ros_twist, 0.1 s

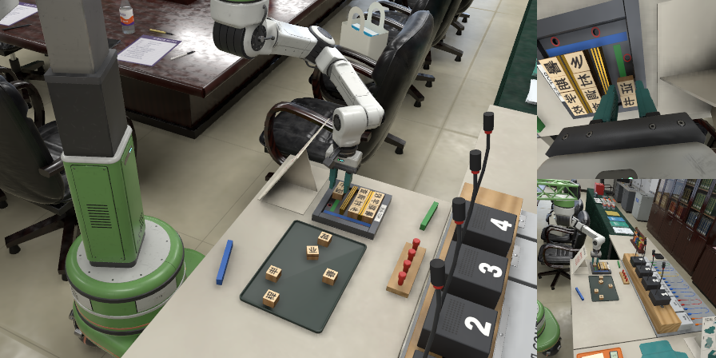R 625 -39 58, -1 0 -100, -92 40 0, 33. Base. Camera 429 -1313 1042, -1 80 -61, 100 3 3

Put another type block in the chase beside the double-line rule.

twist: {linear: {x: -0.064, y: -0.182, z: 0.121}, angular: {x: -0.05, y: -0.01, z: -0.83}}
gripper: {position: 0.039}
cmd_vel: {linear: {x: 0.000, y: 0.000}, angular: {z: 0.00}}
